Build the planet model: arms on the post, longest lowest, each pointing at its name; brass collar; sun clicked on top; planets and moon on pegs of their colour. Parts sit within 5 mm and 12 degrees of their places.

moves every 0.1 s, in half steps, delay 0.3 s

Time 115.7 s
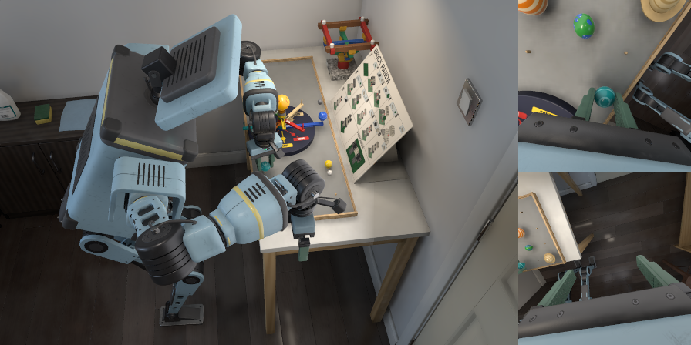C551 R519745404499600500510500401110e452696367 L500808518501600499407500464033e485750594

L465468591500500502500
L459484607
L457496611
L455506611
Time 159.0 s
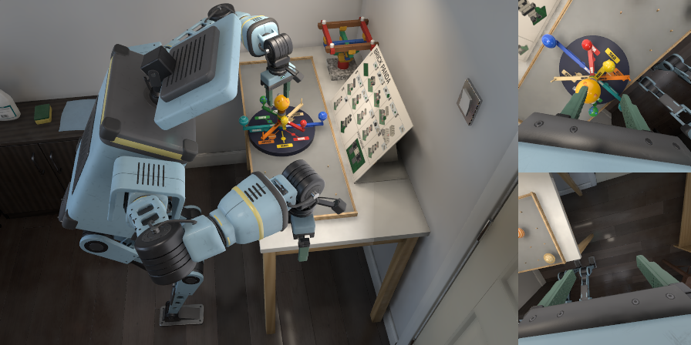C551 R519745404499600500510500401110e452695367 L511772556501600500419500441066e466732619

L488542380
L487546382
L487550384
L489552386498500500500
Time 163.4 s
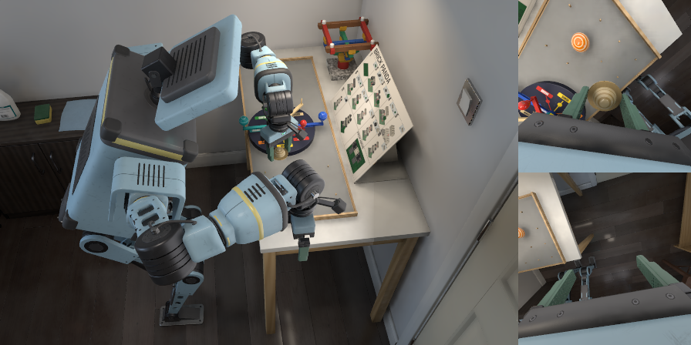C551 R519745404499600500510500401110e452696367 L512780508500600499419500441056e490734582

L533480615
L533486615
L533492617
L533498617
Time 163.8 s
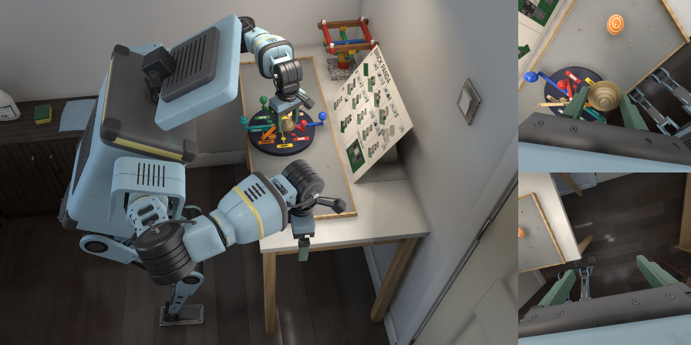C551 R519745404499600500510500401110e452695367 L519774534500600499419500441056e481732600

L533506617
L533516617
L531532613
L529548603
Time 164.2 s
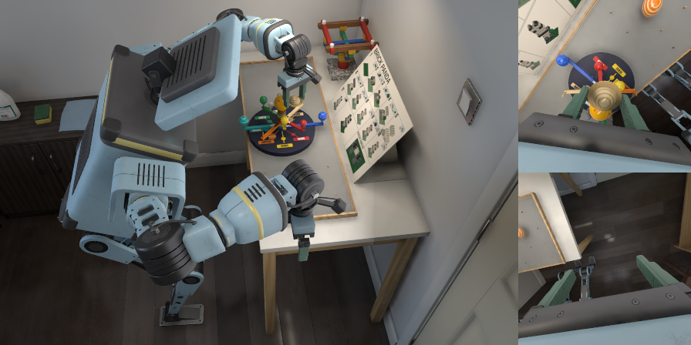C551 R519745404499600500510500401110e452696367 L526772560500600499419499441056e472733613

L522570583e479522519
L516582559
L509570532
L504548510
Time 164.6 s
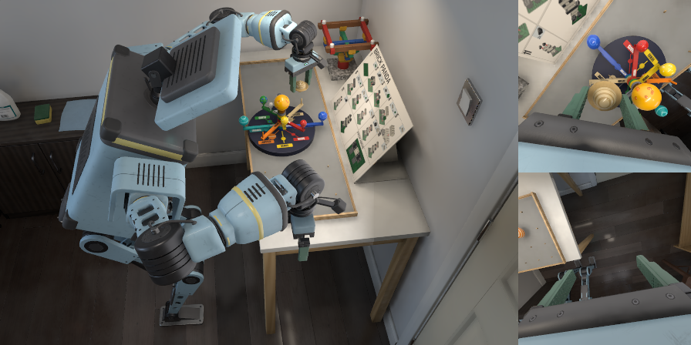C551 R519745404499600500510500401110e452696367 L533778584500600499419499441056e466737620

L500526502
L500510500
L500502500
L500502498
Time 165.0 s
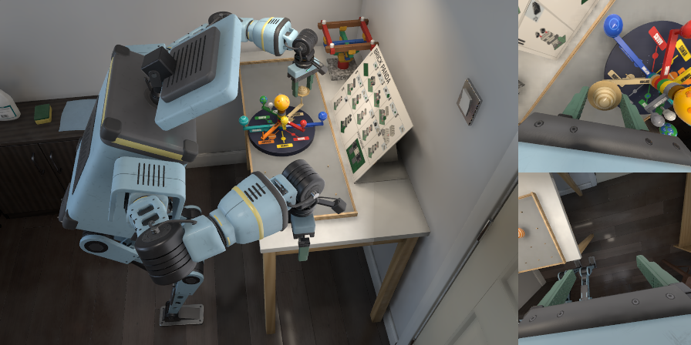C551 R519745404499600500510500401110e452696367 L535793593500600499419499441056e464742621

hold
hold
hold
L500500500
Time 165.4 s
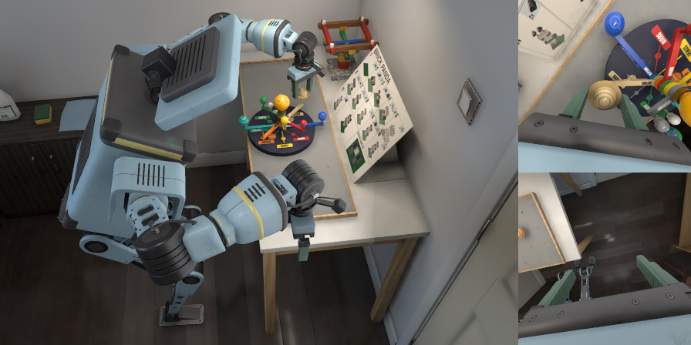C551 R519745404499600500510500401110e452696367 L535795593500600499419500441056e464743621

L500502498
L500506498502500500500
L500508500
L500510500
L500510500
L500510500
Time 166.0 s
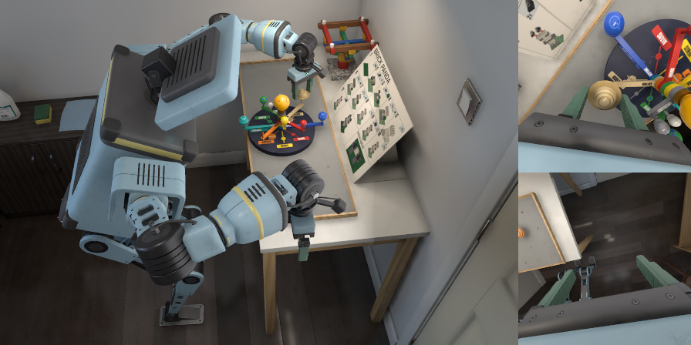C551 R519745404499600500510500401110e452695367 L535796592500600500419500441056e464743621

L500510500
L500508500
hold
hold
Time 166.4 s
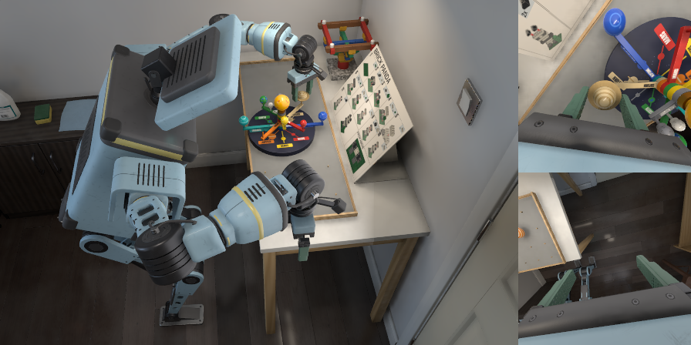C551 R519745404499600500510500401110e452695367 L535798592500600500419500441056e464744621

hold
L500500498500500500509
hold
hold
hold
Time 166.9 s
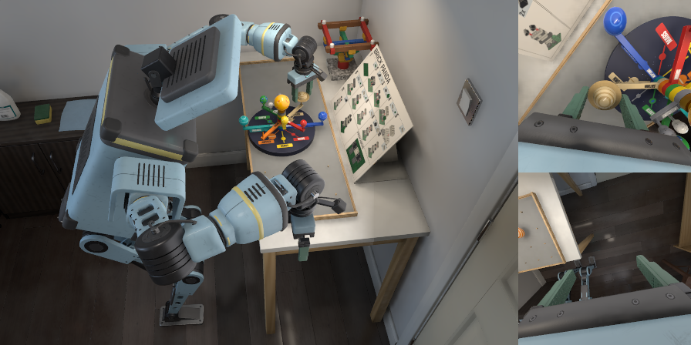C551 R519745404499600500510500401110e452696367 L535799592500600500419500441059e464744621

L500484500
L500460498
L501434482
L501420452500496500500
L504428420500492500497
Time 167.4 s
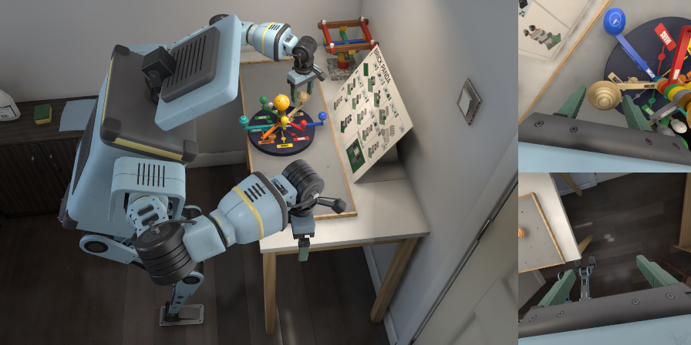C551 R519745404499600500510500401110e452696367 L535797592500600500419500441065e464744621

L505456394500490500500e543476457
L504484380500490500497e548486449
L506504376498490500500e548496443
L506518376498490500497
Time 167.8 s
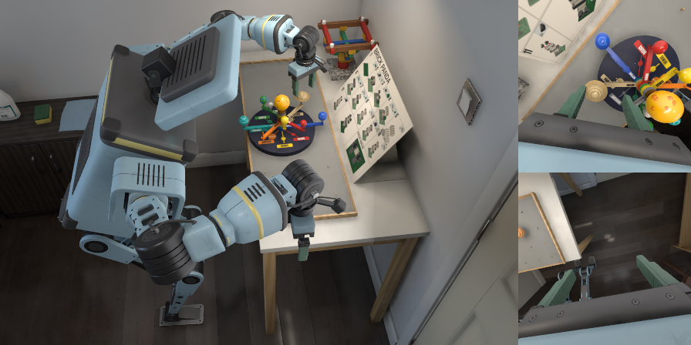C551 R519745404499600500510500401110e452695367 L535782582501600500421501439062e468738618

L506528376500490500500
L504536378500490500500
L504538380498490500500
L503542384500490500500
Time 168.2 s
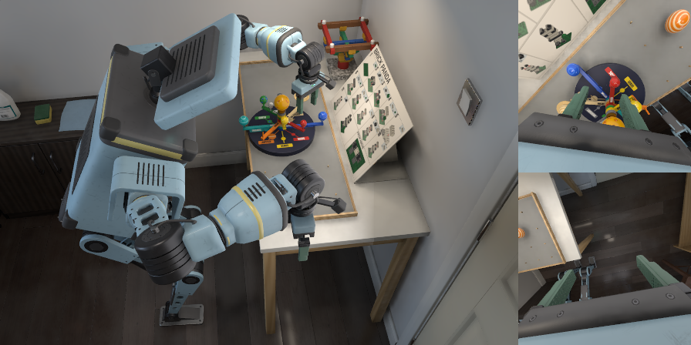C551 R519745404499600500510500401110e452695367 L537782552501600500427500432056e481737601

L505546384500490500500
L505552388498492500500
L503556396498492500500
L502550416500494498500
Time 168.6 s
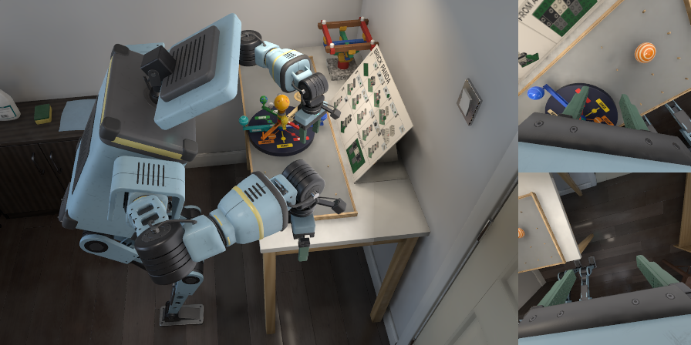C551 R519745404499600500510500401110e452695367 L538790529500600500432500427056e488741587

L502538444500496498500
L501524470
L500512490
L502504498
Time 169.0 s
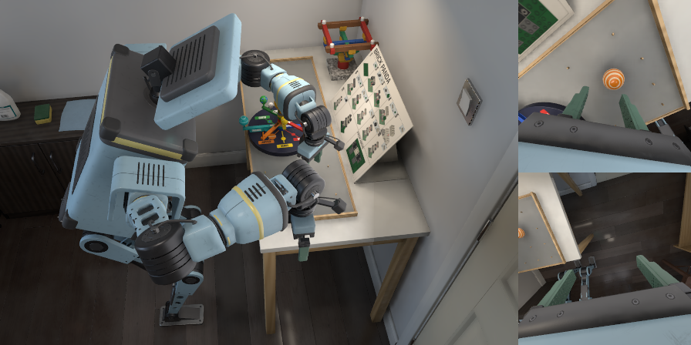C551 R519745404499600500510500401110e452695367 L539802505500600500436500423056e493747566

hold
L500502500
hold
hold
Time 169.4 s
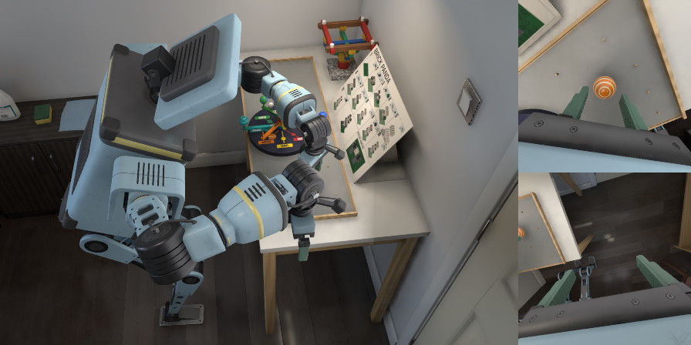C551 R519745404499600500510500401110e452695367 L539805502500600500437500423056e493748564

hold
L500522500500498500497
L500544500
L498546500
L500530500
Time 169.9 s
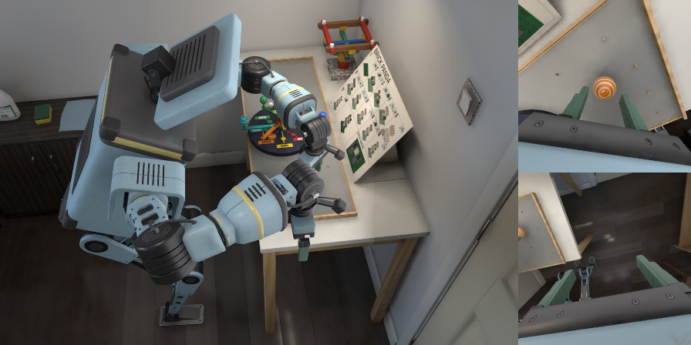C551 R519745404499600500510500401110e452695367 L539806502501600499437500422056e493749564

L500516500
hold
hold
L500500500500500500497
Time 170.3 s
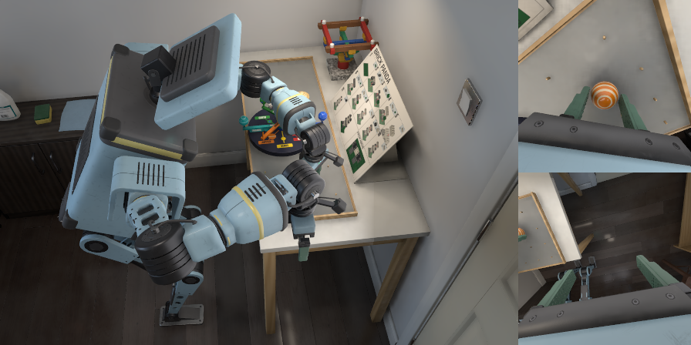C551 R519745404499600500510500401110e452695367 L539814502500600500437500422053e492753564

L500500500500500500496
L500500500500500500497
hold
L500500500500500500497
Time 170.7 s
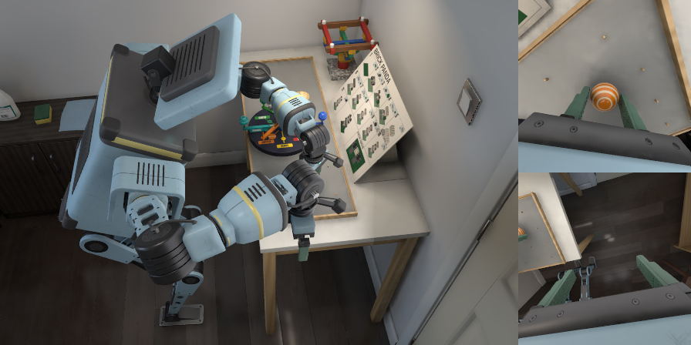C551 R519745404499600500510500401110e452695367 L539814502500600500437500422049e492753564

hold
L500500500500500500497
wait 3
L500474500
L500444500
L502412500
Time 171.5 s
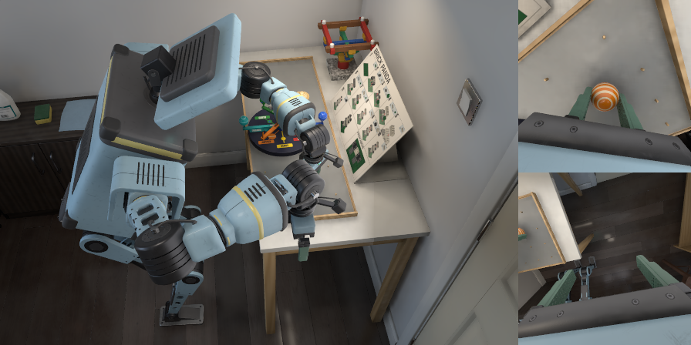C551 R519745404499600500510500401110e452695367 L539814502500600500437500422045e492753564

L498394502
L490402512
L475426527
L452452555e490472572
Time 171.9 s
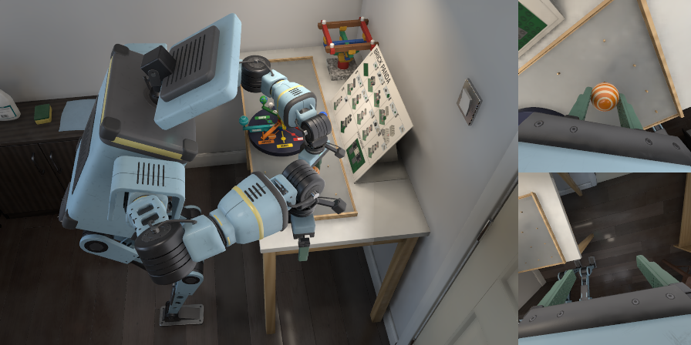C551 R519745404499600500510500401110e452695367 L539800502501600499437500422045e493747564

L430474578
L419488590
L417494592
L415502592
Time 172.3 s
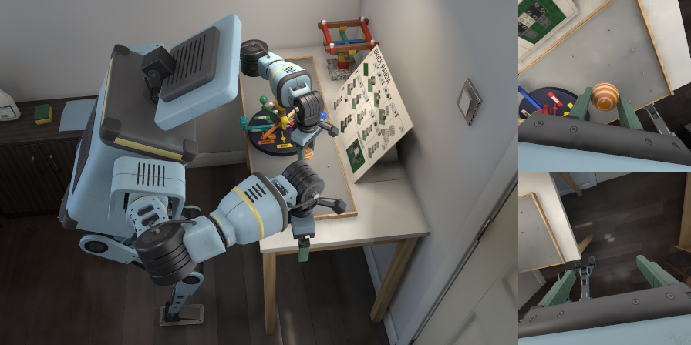C551 R519745404499600500510500401110e452695367 L531785511501600500437500422045e492738574

L415508590
L419516586
L428520578
L446522556
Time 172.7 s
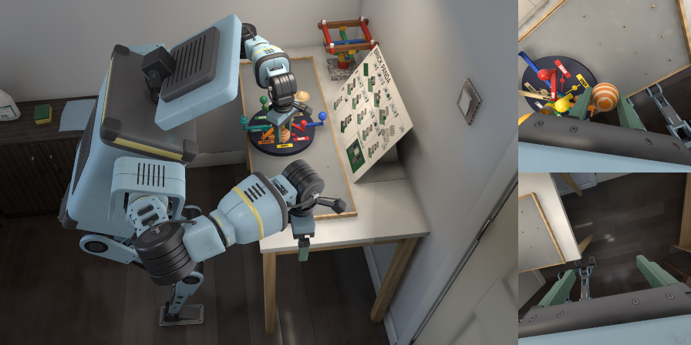C551 R519745404499600500510500401110e452695367 L513784531501600500437501422045e483739598

L467522533e469504531
L486516516
L496508506
L500504500
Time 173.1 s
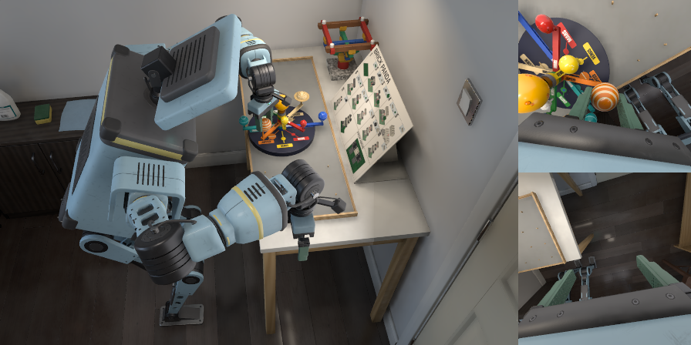C551 R519745404499600500510500401110e452695367 L499789545501600499437500422045e470742615

hold
hold
L500502500
L500506500
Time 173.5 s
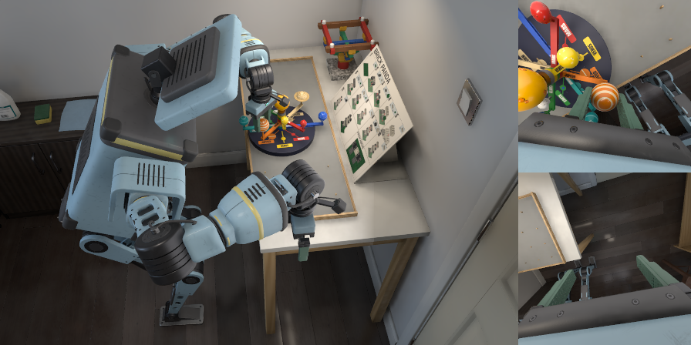C551 R519745404499600500510500401110e452695367 L498790547501600500437500422045e468742618

L500510500500500502500
L502510500
L502510498
L500510500
L500510500
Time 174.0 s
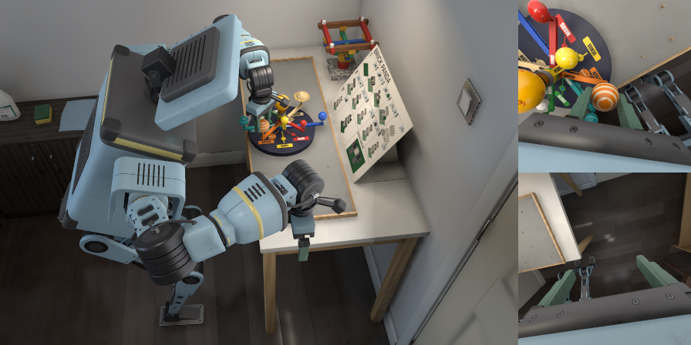C551 R519745404499600500510500401110e452695367 L498791547500600500437500422045e468742617

L500510502
L500510502
L500506500
L500502500
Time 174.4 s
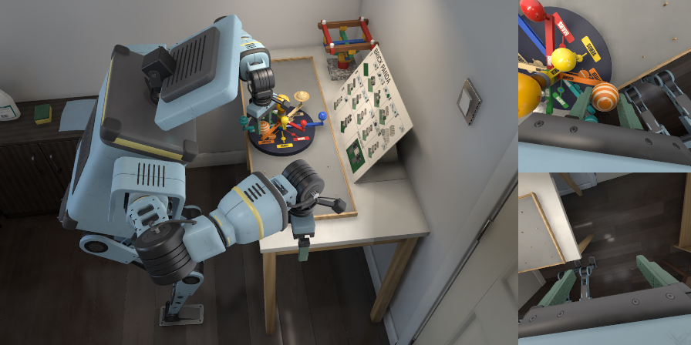C551 R519745404499600500510500401110e452695367 L498794547500600500437499422045e468744617

hold
L500500502
hold
hold
L500500500500500500509
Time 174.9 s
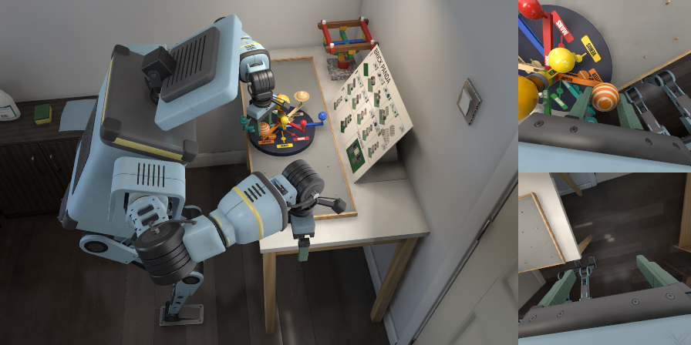C551 R519745404499600500510500401110e452695367 L498795547500600500437499422045e468744618

hold
hold
L500484500
L500460502
L494442512
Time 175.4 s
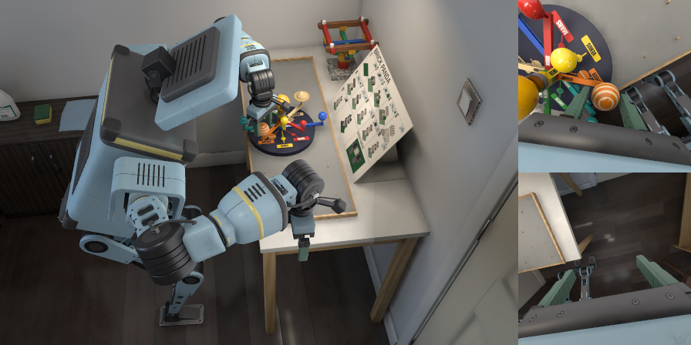C551 R519745404499600500510500401110e452695367 L498795547500600500437499422054e468744618

L485436526500500500506
L472440553
L460450581
L451462597e402484565
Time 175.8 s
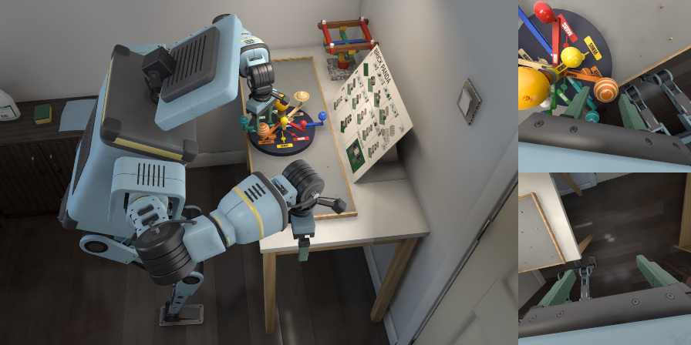C551 R519745404499600500510500401110e452695367 L497787548500600499437499422054e467741618

L449472603e390490561
L449478603e382498555
L449484603e379500542
L449490599502500500500
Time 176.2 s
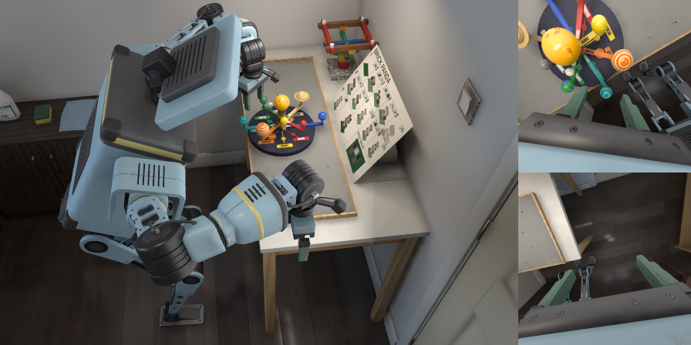C551 R519745404499600500510500401110e452696367 L489776564500600499437500422060e452736630

L453496593
L464506573
L477510547
L489510524
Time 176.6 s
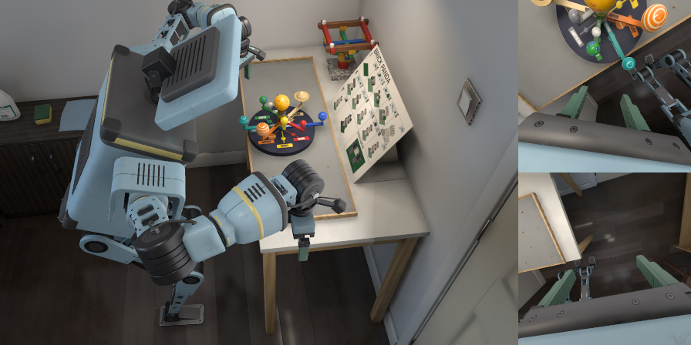C551 R519745404499600500510500401110e452695367 L478772586500600499437500422060e425736639

L496508508
hold
L500502500
hold
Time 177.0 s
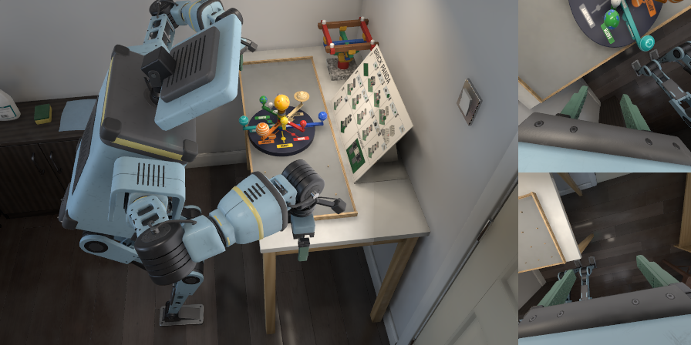C551 R519745404499600500510500401110e452695367 L472774598500600500437500422060e411738641

hold
hold
hold
hold
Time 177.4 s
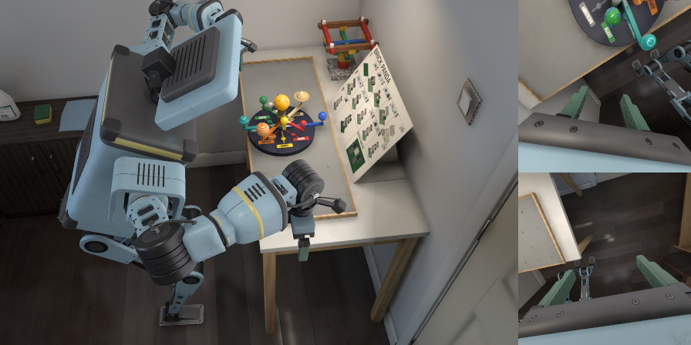C551 R519745404499600500510500401110e452695367 L472775598500600500437500422060e410738641

hold
hold
hold
hold
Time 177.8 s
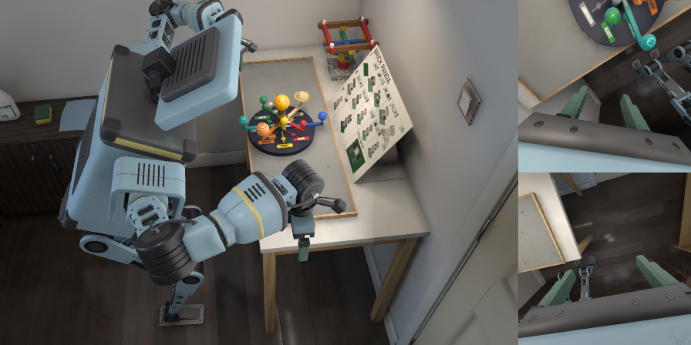C551 R519745404499600500510500401110e452695367 L472775598500600500437500422060e410738641

done
